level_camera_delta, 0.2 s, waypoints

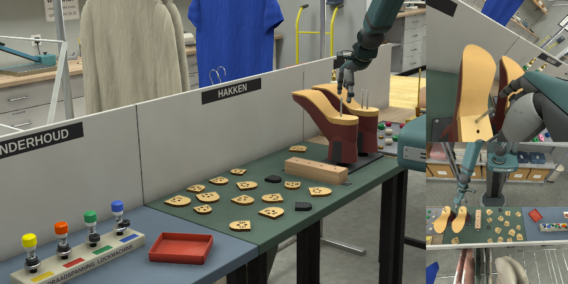R 407 390 1835, -10 99 4, -10 -5 99, 55, tips 16 4 123, 15 104 123, 6 44 74. Base. Camera 1440, -1 28 96, 100 4 0

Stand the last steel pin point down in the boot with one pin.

R495477491496500500513t501488501i500499501m500500500 B500500500
